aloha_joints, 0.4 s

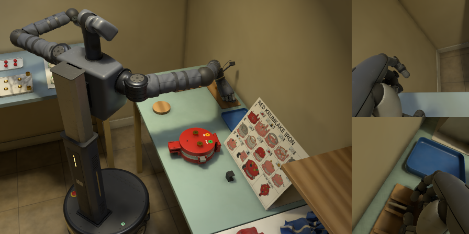R joints 89 39 -116 62 69 -92 160, 614 -474 17, 27 -20 -94, -60 -80 0, 12, tips 17 28 106, 17 66 108, 6 43 74, -10 40 66, -21 39 60. L joints 124 94 -112 120 83 -66 18, 452 402 184, 0 0 -100, -98 18 0, 42, tips 15 -7 118, 15 -86 120, 7 -43 74, -10 -40 66, -21 -39 59. Torso joints 686. Base. Camera -954 -1033 1295, 65 38 -66, 53 -84 4
[2.166, 1.638, -1.963, 2.095, 1.448, -1.144, 0.312, 0.44, 0.015, -0.007, 0.118, 0.015, -0.086, 0.120, 0.007, -0.043, 0.074, -0.010, -0.040, 0.066, -0.021, -0.039, 0.059, 1.557, 0.689, -2.019, 1.078, 1.200, -1.601, 2.800, 0.12, 0.017, 0.028, 0.106, 0.017, 0.066, 0.108, 0.006, 0.043, 0.074, -0.010, 0.040, 0.066, -0.021, 0.039, 0.060, 0.686, 0.000, 0.000, 0.000]

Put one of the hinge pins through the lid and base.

[2.166, 1.638, -1.963, 2.095, 1.448, -1.144, 0.312, 0.44, 0.015, -0.007, 0.118, 0.015, -0.086, 0.120, 0.007, -0.043, 0.074, -0.010, -0.040, 0.065, -0.021, -0.039, 0.059, 1.543, 0.684, -2.017, 1.068, 1.195, -1.590, 2.804, 0.08, 0.017, 0.033, 0.106, 0.017, 0.061, 0.108, 0.006, 0.043, 0.074, -0.010, 0.040, 0.066, -0.021, 0.039, 0.059, 0.686, 0.000, 0.000, 0.000]
